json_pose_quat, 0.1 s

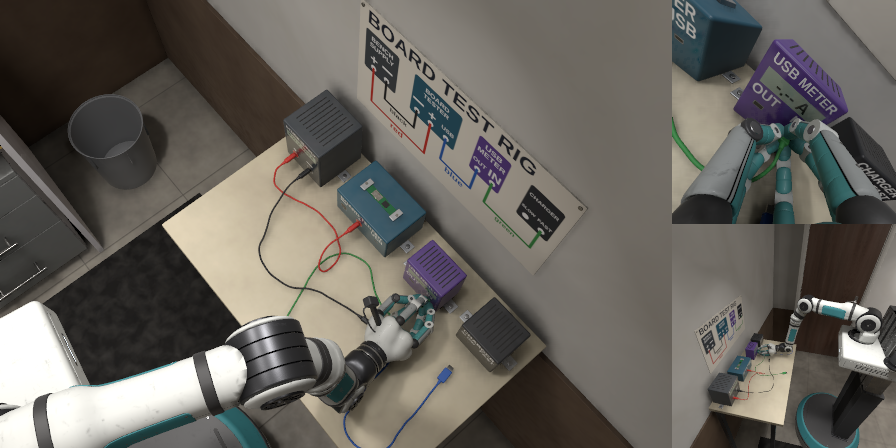R 725 -32 40, 92 26 -29, 19 -95 -25, 6, tips 0 -11 145, 10 -3 145, 6 10 145, -6 7 144, -9 -2 145. Base. Camera 385 -273 1369, 20 33 -92, 85 -53 -1
{"arm": {"position": [0.725, -0.032, 0.040], "rotation": [0.159, -0.803, -0.003, -0.575], "gripper": 0.006, "thumb": [0.000, -0.011, 0.145], "index": [0.010, -0.003, 0.145], "middle": [0.006, 0.010, 0.145], "ring": [-0.006, 0.007, 0.144], "little": [-0.009, -0.002, 0.145]}, "base": [0.000, 0.000, 0.000]}

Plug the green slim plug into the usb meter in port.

{"arm": {"position": [0.736, -0.030, 0.039], "rotation": [0.158, -0.804, -0.004, -0.574], "gripper": 0.022, "thumb": [0.000, 0.013, 0.128], "index": [-0.022, 0.007, 0.117], "middle": [-0.013, -0.018, 0.118], "ring": [0.013, -0.018, 0.118], "little": [0.022, 0.007, 0.117]}}
